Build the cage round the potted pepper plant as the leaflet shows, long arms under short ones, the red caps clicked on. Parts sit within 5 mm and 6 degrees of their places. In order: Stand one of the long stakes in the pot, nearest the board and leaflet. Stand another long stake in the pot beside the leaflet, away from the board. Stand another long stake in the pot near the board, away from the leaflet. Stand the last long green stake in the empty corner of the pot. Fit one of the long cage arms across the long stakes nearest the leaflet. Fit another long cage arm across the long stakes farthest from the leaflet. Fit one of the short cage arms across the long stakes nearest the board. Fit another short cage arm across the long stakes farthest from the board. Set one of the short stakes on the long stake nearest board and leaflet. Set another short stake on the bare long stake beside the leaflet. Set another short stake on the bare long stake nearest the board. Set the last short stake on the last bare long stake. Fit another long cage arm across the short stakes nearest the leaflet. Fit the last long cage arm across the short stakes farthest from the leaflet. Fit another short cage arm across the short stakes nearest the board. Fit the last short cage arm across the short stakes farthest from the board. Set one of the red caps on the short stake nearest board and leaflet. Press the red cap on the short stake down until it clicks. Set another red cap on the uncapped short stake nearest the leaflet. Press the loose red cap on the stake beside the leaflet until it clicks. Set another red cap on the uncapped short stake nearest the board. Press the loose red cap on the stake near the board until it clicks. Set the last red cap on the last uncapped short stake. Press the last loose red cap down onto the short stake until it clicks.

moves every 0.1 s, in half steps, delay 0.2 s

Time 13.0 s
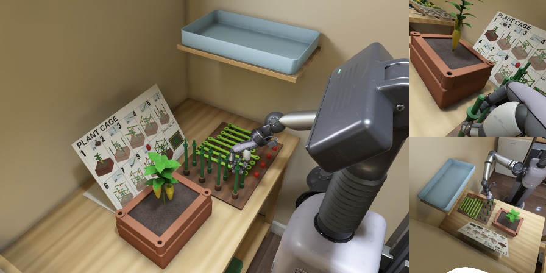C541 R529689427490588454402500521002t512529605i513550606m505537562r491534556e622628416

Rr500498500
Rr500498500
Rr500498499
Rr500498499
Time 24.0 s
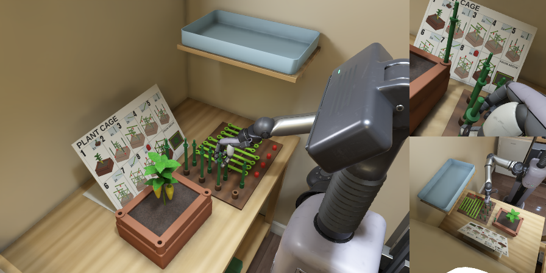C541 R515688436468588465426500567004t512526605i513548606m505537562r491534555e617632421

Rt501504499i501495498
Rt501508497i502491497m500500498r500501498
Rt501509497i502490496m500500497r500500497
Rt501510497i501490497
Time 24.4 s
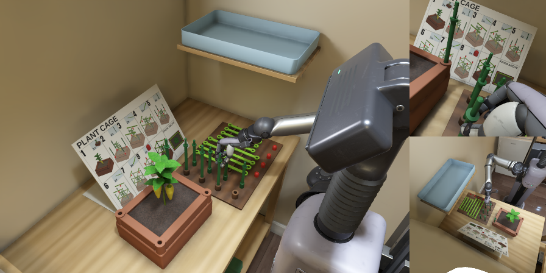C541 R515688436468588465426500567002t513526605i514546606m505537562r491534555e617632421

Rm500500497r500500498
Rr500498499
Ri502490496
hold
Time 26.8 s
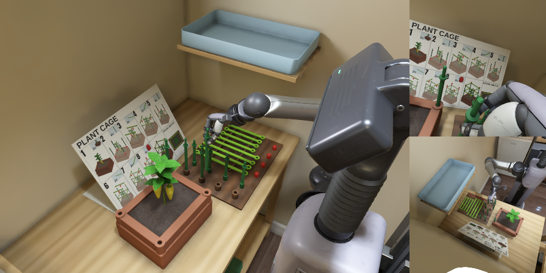C541 R500655429460588476449500586002t512527604i514545606m505537558r491531553e602636429

R375442460500536500500
R374446456500536500500
R376450451500536500500
R378454442503538500500e339444460
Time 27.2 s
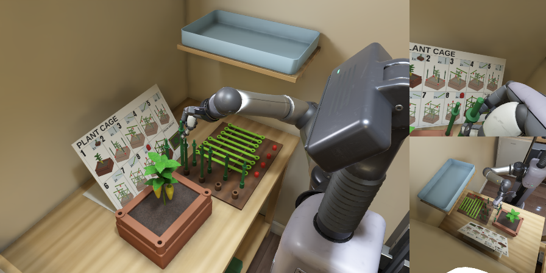C541 R479645423456588484468501595002t512527604i514545606m505537558r491531553e571637435

R383458432503536500500e357418444
R394466424503534500500e379406433
R406476419501532502500e393408422
R419490416501530502500e406420416
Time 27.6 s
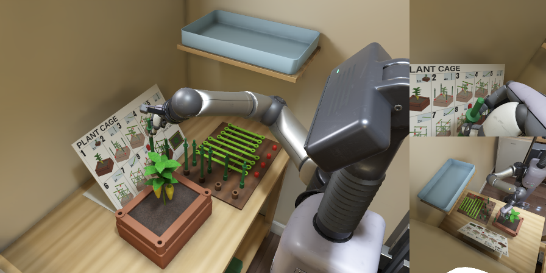C541 R461639415454588493486501599002t512527604i514545606m505537558r491531553e550630430

R429502416501528502500e418432412
R442516419501526502500e429444413
R453528423500526500500e439458415
R463546429500524500500e445476423
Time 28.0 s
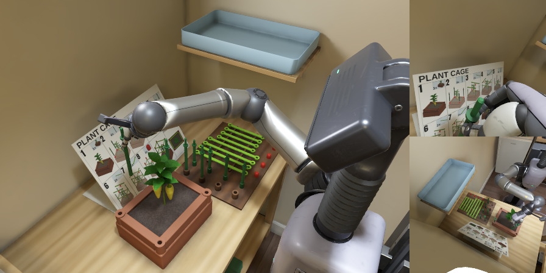C541 R447637402453588501503500600002t512527604i514545606m505537558r491531553e533616416

R473560435500524500500e449502433
R483574447500518500500
R490574462500512500500
R498556478
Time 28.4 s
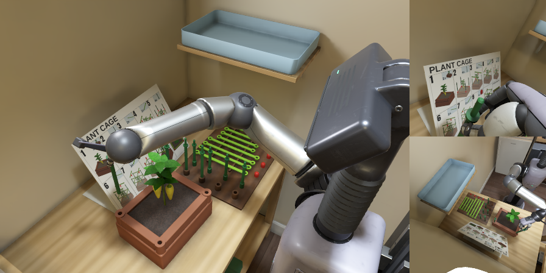C541 R441645391454588508518500598002t512527604i514545606m505537558r491531553e523611403

hold
hold
hold
hold
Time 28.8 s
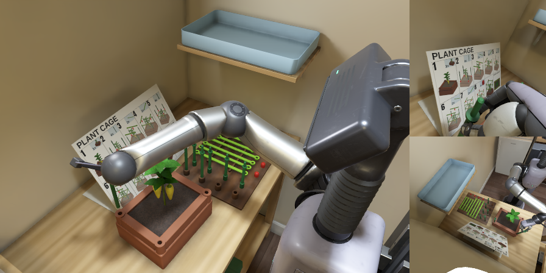C541 R440654388454588510522500598002t512527604i514545606m505537558r491531553e519615400

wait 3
R503496497
hold
hold
R502498499
hold
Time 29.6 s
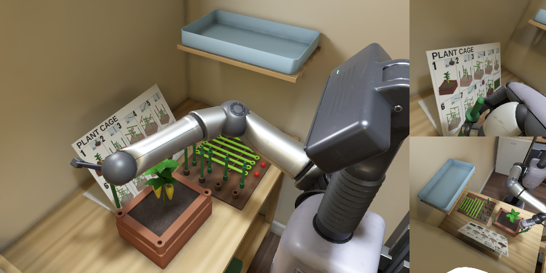C541 R440654387454588510521500598002t512527604i514545606m505537558r491531553e519615400

hold
R501518502498500501500
R500534503496500501500
R500538503
R501528502
R502518499
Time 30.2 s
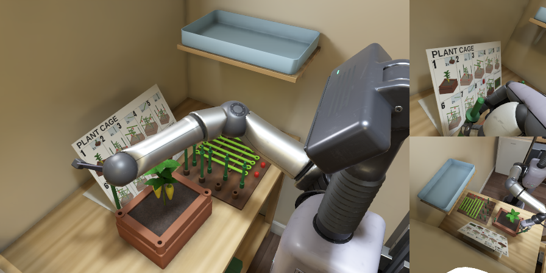C541 R440657388454588509521502598002t512527604i514545606m505537558r491531553e519616401

R502514499
R502512499e497512503
R500514497e497514503
R502522499
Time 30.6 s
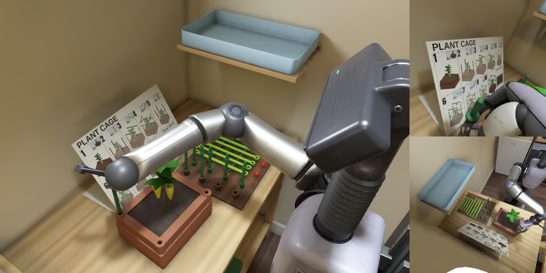C541 R440661388454588508521502598002t512527604i514545606m505537558r491531553e519618401

R502532499
R502544499
R500550497
R502538496
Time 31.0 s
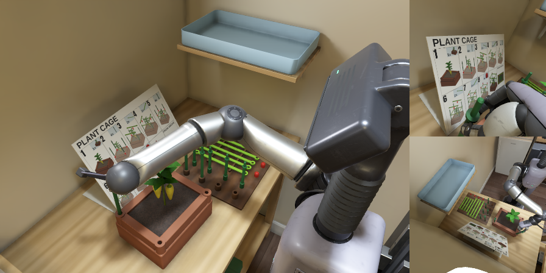C541 R440665388454588508521502598002t512527604i514545606m505537558r491531553e518621402

hold
R502504499
hold
hold
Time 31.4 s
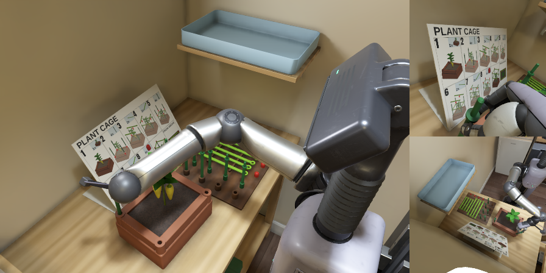C541 R440671388454588508521502598002t512527604i514545606m505537558r491531553e517622402

hold
R500498497t501505499i501495499
R500496497t499500500i500500501
R500494497t500498500i500501500
R500492500t500497500i500502499
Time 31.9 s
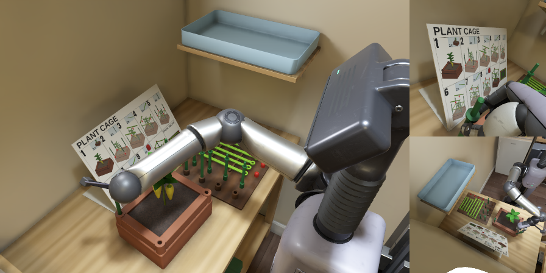C541 R440671388454588508521502598002t512527605i514546606m505537558r491531553e517622402

R502490499t500497499i499504499
R502484499t501493500i499514499m500500501r500501501
R502454499t501486500i499521498m500500503r500502502e503486500
R502422499t500490500i499517499m500500502e509468498
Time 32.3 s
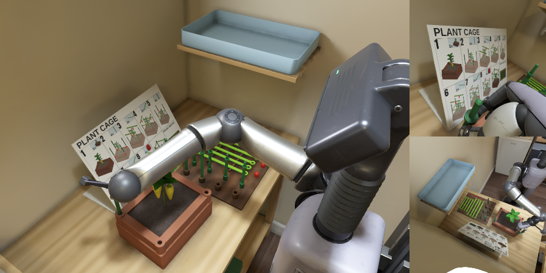C541 R440670388454588508521502598006t512523604i514547606m505537558r491531553e518622402

R505398503500494500500t500496500i499509500m500500502e517458505
R512392511500488500500m500500502r500501501e527452514
R523398525501480502500e543454534
R534408542501474502500m500500502e558460553
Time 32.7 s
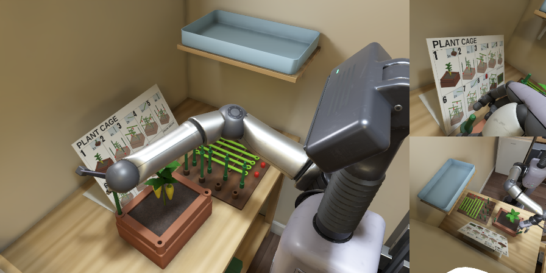C541 R440658389454588507520502598025t513513605i513565605m505537560r491533555e520616402

R547422557501472502500e575468568
R558436569500470500500e587480576
R566450575500470500500e598492580
R571464579502468499500e607502578
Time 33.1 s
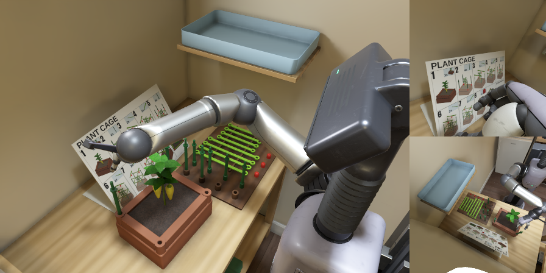C541 R445644394453588502508502600024t513514605i513565605m505537562r491533555e528611409

R576480585502468499500e616516576
R583492590502466499500e626530573
R588504593500464500500e637542567
R592516595500462500500e645550555
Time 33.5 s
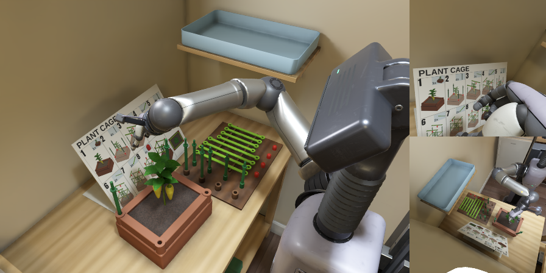C541 R458637409454588493487501599024t513514605i513565605m505537562r491533555e551612425

R597528594500462500500e646560541
R596536590501462502500
R588540580501466502500
R578544568503470500500
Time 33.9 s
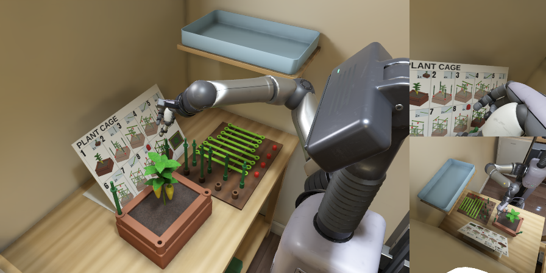C541 R472640423456588484468501595024t513514605i513565605m505537562r491533555e569618432

R568550558502472499500
R563556552502472499500
R558562546500472500500
R554568541500472500500
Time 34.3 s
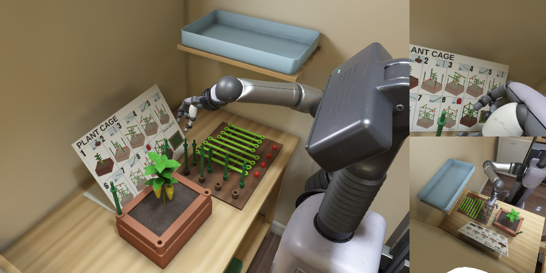C541 R486647435459588477451500587024t513514605i513565605m505537562r491533555e589628433

R546576535500474500500
R538582528500474500500
R528584519500474500500
R519580511501476502500
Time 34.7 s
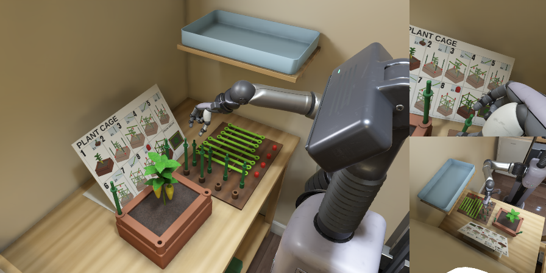C541 R496658443463588470437500578024t513514605i513565605m505537562r491533555e601634430

R509558505502484499500
hold
hold
hold
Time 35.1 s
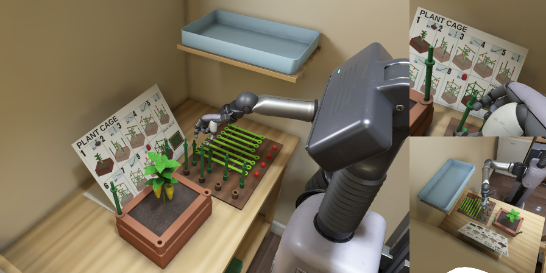C541 R500672445467588466427500569024t513514605i513565605m505537562r491533555e605637428

R499498498500500500500
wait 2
R499532496500498500500t500505500i500495500
R499564496
R500582497t500505500i500495500
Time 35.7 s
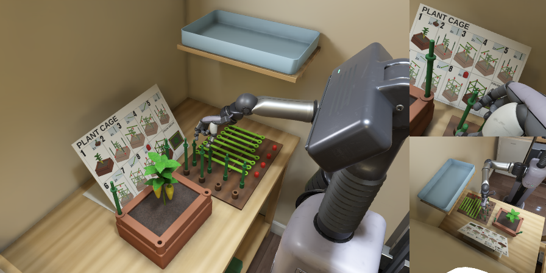C541 R500673445468588465427500568024t513514605i513565605m505537562r491533555e605637428

R500574497t500505500i500495500
R500552497t500505500i500495500
R500534497i500495500
Rt500505500i500495500
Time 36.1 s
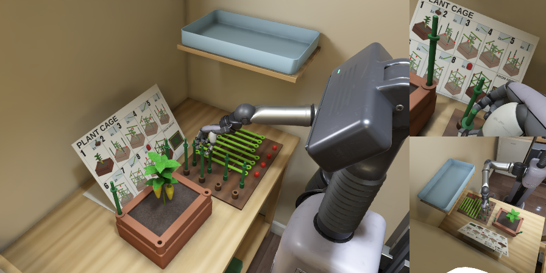C541 R500685445469588465426500567015t513520605i513558605m505537562r491533555e604638429

R499506498t500505500i500495500
Rt500505500i501495500
Rt500505500i501495500
Rt500505500i501495500
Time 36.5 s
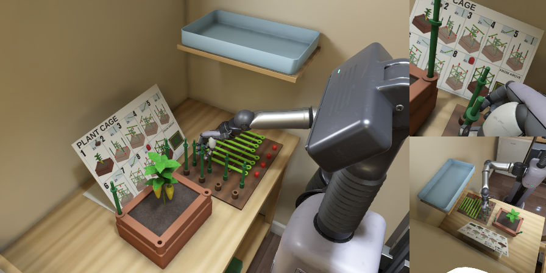C541 R500689445468588465426500567008t513525605i513553605m505537562r491533555e604638429

Rt499505500i500495500
Rt500503499i500498499
Rt500506497i500494497m500500499r500500499
Rt501509496i502491496m500500497r500500497
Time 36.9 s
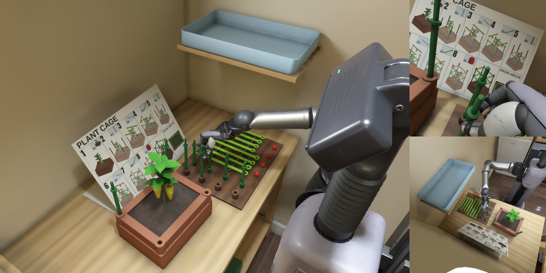C541 R500689445468588465426500567002t513529605i514549606m505537562r491533555e604638429

hold
Rm500500497
Rt501508498m500500497r500500498
Rr500500498
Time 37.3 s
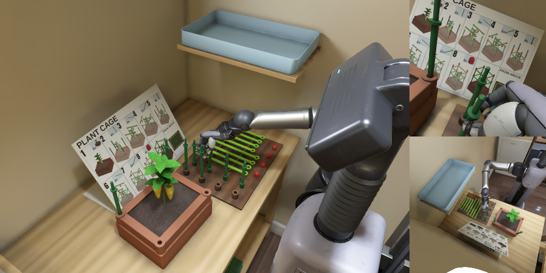C541 R500689445468588465426500567000t513530604i514548605m505537560r491534553e604638429

R497500497m500500497r500500498
hold
Rm500500497r500501498
R499498498
hold
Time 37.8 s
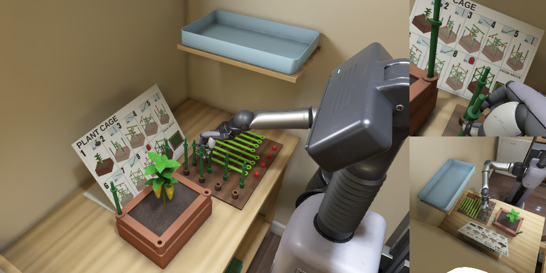C541 R500689445468588465426500567000t513530604i514548605m506537556r491534550e604638429

Rm500501498r500501498
Rr500499501
hold
Rr500500502
Rr500499501
Rr500499501
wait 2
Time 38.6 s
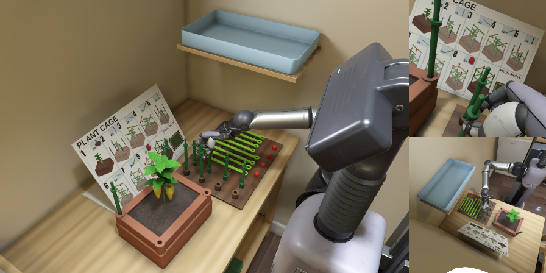C541 R500689445468588465426500567001t513530604i514548605m506538553r491533551e604638429

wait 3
R500476497
R500454497
R501434494501496502500
R501430492501490502500
R503428485500484500500
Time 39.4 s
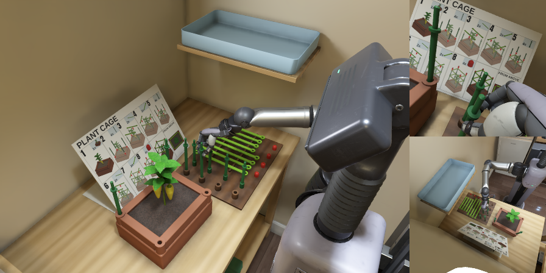C541 R500684445468588465426500567001t513530604i514548605m506538553r491533551e604638429

R505428475500480500500
R507430461500476500500
R507434445500474500500
R503438431500472500500
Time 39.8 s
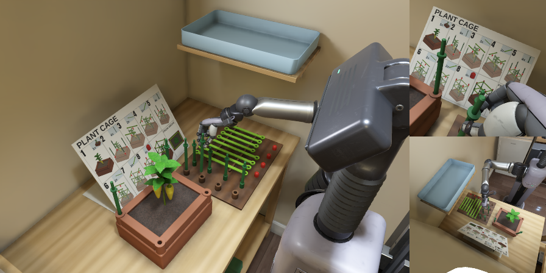C541 R501671441472588462419500559001t513530604i514548605m506538553r491533551e605637428

R500442418500470500500
R500442405500466500500
R501442396500464500500
R506444400500466500500
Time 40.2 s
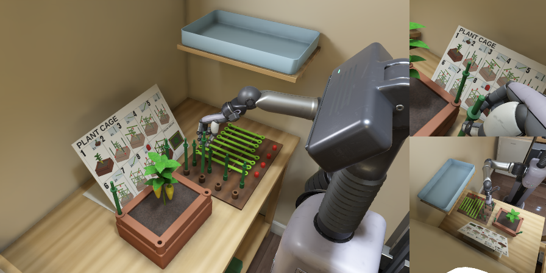C541 R501661429479588458410499545001t513530604i514548605m506538553r491533551e605636428

R509452410500470500500
R510472427500474500500
R509494444500478500500
R506506467
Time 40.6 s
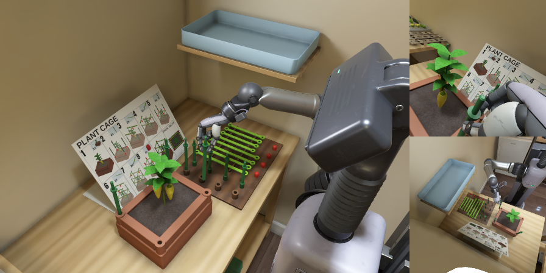C541 R503654415486588455404499529001t513530604i514548605m506538553r491533551e604635429

hold
R501502494497498500500
hold
hold
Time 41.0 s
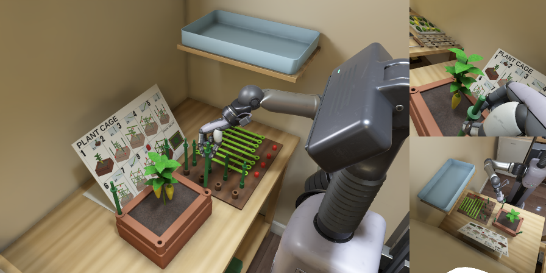C541 R504654409489588454402499522001t513530604i514548605m506538553r491533551e604634429

hold
R499520498500500497500
R497538497502500496500
R497542497502500496500
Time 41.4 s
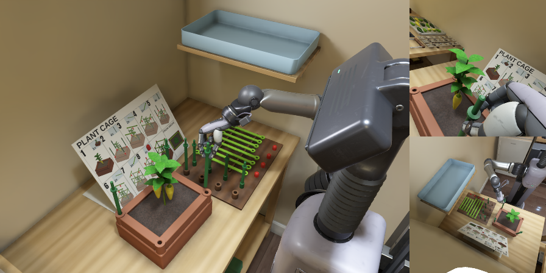C541 R504654409489588453402500521001t513530604i514548605m506538553r491533551e604634429

R499530496
R500518497
R500512497
R499512498
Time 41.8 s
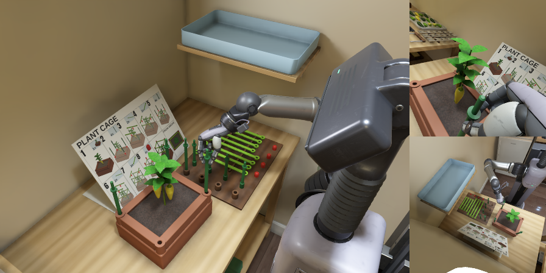C541 R504661409491588454402501521001t513530604i514548605m506538553r491533551e604635429

R499516498
R499524498
R500538500
R500552500
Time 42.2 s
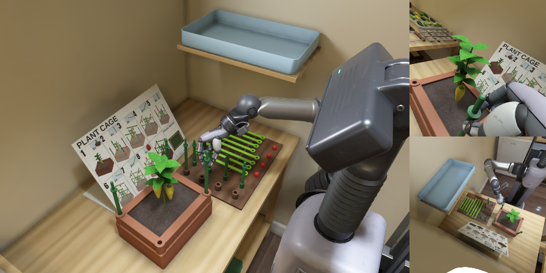C541 R504662409491588454402501521001t513530604i514548605m506538553r491533551e604635429

R500558500
R500546497
hold
hold
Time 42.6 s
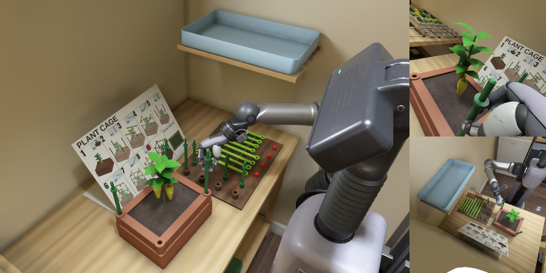C541 R504670409491588454402501521001t514529604i514548605m506538553r491533551e605637428

hold
R499498498500500497500
R499486498
R497466497
R497444497
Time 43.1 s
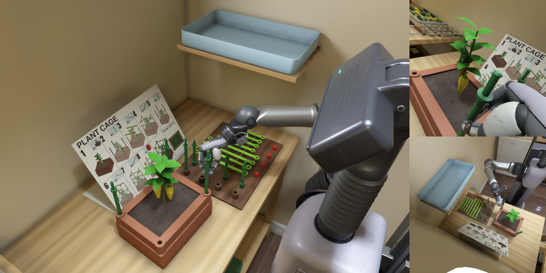C541 R504670409491588454402501521001t514529604i514548605m506538553r491533551e605637428

R497422497
R499414498
R499434498
R500462497
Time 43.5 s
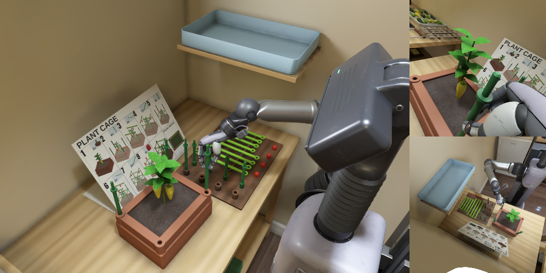C541 R504663409492588454402502521001t513529604i514548605m506538553r491533551e604635429

hold
hold
hold
R499526498
